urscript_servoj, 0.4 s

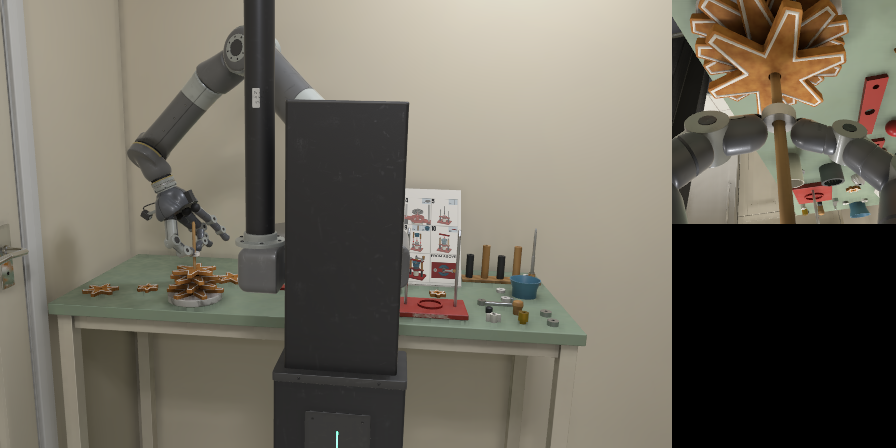R joints -53 44 13 89 -46 85 64, 350 428 129, 1 -42 -91, 97 -21 11, 15, tips 0 -23 158, 30 105 171, 0 15 160, -30 104 171. Torso joints 837. Base. Camera -1032 -82 491, 98 10 -19, 11 -99 2
servoj([-0.9284, 0.7753, 0.2237, 1.5447, -0.7983, 1.4872, 1.1134])
rq_move(231)
set_thumb([0.000, -0.023, 0.158])
set_index([0.030, 0.105, 0.171])
set_middle([0.000, 0.015, 0.160])
set_ring([-0.030, 0.104, 0.171])
set_torso([0.837])
set_base([0.000, 0.000, 0.0000])

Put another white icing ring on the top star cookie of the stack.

servoj([-0.9309, 0.8290, 0.2201, 1.5520, -0.7875, 1.4040, 1.1587])
rq_move(255)
set_thumb([0.000, -0.019, 0.156])
set_index([0.030, 0.097, 0.175])
set_middle([0.000, 0.008, 0.157])
set_ring([-0.030, 0.096, 0.176])
set_base([0.000, 0.000, 0.0005])
